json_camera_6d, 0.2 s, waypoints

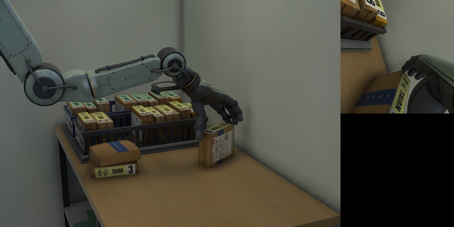R 138 52 1372, 32 95 1, 62 -22 75, 115, tips 18 -31 137, 28 144 137, 6 145 138, -16 145 133. Base. Camera 521, -1 -96 -27
{"arm": {"position": [0.138, 0.052, 1.372], "rotation": [-0.713, 0.229, 0.663, 0.625, -0.221, 0.749], "gripper": 0.115, "thumb": [0.018, -0.031, 0.137], "index": [0.028, 0.144, 0.137], "middle": [0.006, 0.145, 0.138], "ring": [-0.016, 0.145, 0.133]}, "base": [0.000, 0.000, 0.000]}

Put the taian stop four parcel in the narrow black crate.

{"arm": {"position": [0.141, 0.055, 1.369], "rotation": [-0.761, 0.011, 0.648, 0.629, -0.228, 0.743], "gripper": 0.115, "thumb": [0.019, -0.032, 0.136], "index": [0.028, 0.144, 0.137], "middle": [0.006, 0.145, 0.138], "ring": [-0.016, 0.145, 0.133]}, "base": [0.000, 0.000, 0.000]}
